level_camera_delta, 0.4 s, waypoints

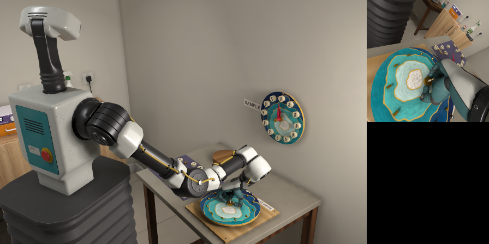R 159 894 1160, 0 100 0, -86 0 50, 17, tips 17 25 106, 17 69 108, 7 43 74, -10 40 66, -21 39 59. Base. Camera 1729, -1 41 91, 100 4 0

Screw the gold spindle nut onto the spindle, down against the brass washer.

R500502498500542499494t500500500i501492500m500500500r500500500l500500500 B500500500
